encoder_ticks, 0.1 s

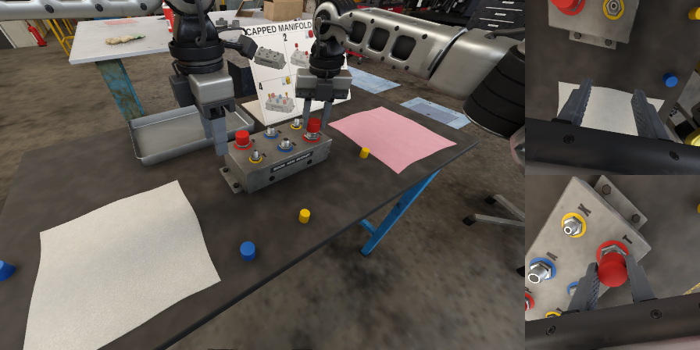R joints 96 17 -89 54 -87 96 -137, 577 -130 113, 0 0 -100, -9 -100 0, 32. L joints 115 28 -101 97 -67 89 7, 427 85 168, -1 0 -100, -87 -50 1, 50. Torso joints 387. Base. Head 0 45. Camera 122 0 382, 71 0 -71, 0 -100 0
3143,2239,1035,2665,1062,3139,484,32,3362,2362,903,3149,1283,3062,2125,50,387,0,0,2048,2048,2559

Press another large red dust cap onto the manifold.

3124,2244,1030,2675,1054,3118,488,23,3362,2362,903,3149,1282,3062,2125,50,387,0,0,2048,2048,2559
